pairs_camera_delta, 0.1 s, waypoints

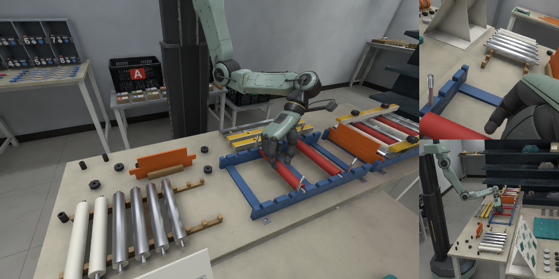R 235 74 620, 12 94 31, -93 22 -29, 18, tips 19 30 149, 20 82 150, 8 52 89, -13 49 79. Base. Camera 487, 2 -81 -59

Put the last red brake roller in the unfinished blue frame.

position x=-1 y=+6 z=+4 rotation rx=-0.4 ry=-0.5 rz=+0.2 grip=+1 thumb thumb_x=+0 thumb_y=+0 thumb_z=+0 index index_x=+0 index_y=+0 index_z=+0 middle middle_x=+0 middle_y=+1 middle_z=-1 ring ring_x=+0 ring_y=+0 ring_z=-1 | base forward=+0 left=+0 turn_left=+0.0
